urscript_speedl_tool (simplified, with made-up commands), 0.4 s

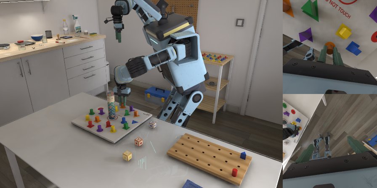R -179 352 1774, 0 100 0, -24 0 97, 110. L -142 735 1440, 0 100 0, -95 1 32, 20. Base. Camera 778, -1 42 91, 100 1 0

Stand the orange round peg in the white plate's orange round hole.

right: speedl(in_tool([0.000, 0.000, 0.000, 0.00, 0.00, 0.00]), a=5)
right: rq_move(0)
left: speedl(in_tool([0.001, 0.002, 0.002, 0.00, 0.00, 0.00]), a=5)
left: rq_move(165)
set_base([0.000, 0.000, 0.000])
